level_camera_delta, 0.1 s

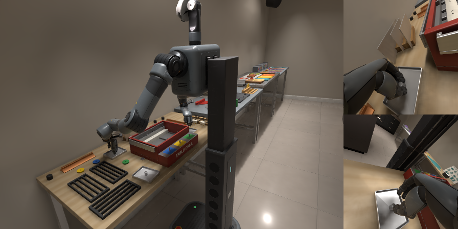R 100 585 1408, -1 100 -1, 24 0 -97, 27, tips 17 25 124, 25 68 124, 6 68 125, -13 40 67. L -419 634 1122, 0 100 0, 15 0 -99, 10, tips 17 -34 124, 25 -61 125, 6 -59 125, -13 -40 67. Base. Camera 656, -2 33 94, 100 6 0

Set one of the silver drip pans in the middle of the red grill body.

Rt500500500i500500500m500499499r500499499 L500500500500500500490t500491497i500502499m500503498r500500498 B500500500
